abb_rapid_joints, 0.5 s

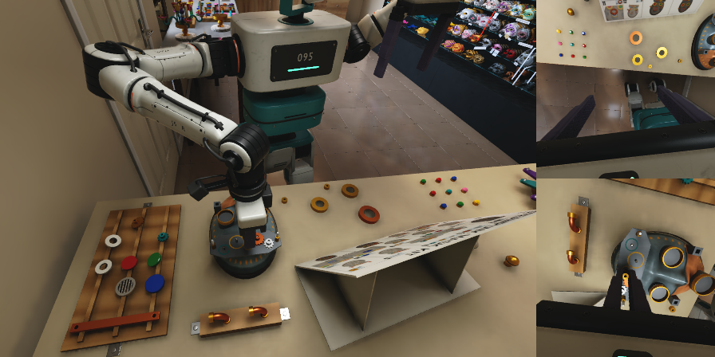R joints 110 50 -114 93 103 -81 139, 497 -290 111, 0 1 -100, -99 17 0, 12. L joints 154 38 -113 103 -39 100 -121, 332 171 379, 0 0 -100, 0 -100 0, 128. Torso joints 381. Base. Camera 791 -383 610, -65 29 -70, 38 93 4
T_ROB_R: MoveAbsJ [110.3,49.5,-114.3,92.7,103.0,-80.6,139.2], vmax, fine, tool0;
T_ROB_R: g_MoveTo 11.8;
T_ROB_L: MoveAbsJ [153.8,37.6,-112.9,102.7,-39.0,99.6,-120.8], vmax, fine, tool0;
T_ROB_L: g_MoveTo 128.0;
Set_torso [381.0];
Set_base [0.0,0.0,0.0];

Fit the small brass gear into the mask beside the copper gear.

T_ROB_R: MoveAbsJ [109.8,49.2,-114.3,92.5,102.6,-80.7,139.4], vmax, fine, tool0;
T_ROB_R: g_MoveTo 8.1;
T_ROB_L: MoveAbsJ [153.7,37.4,-112.9,102.5,-39.0,99.6,-120.9], vmax, fine, tool0;
Set_base [-0.1,-0.1,0.0];
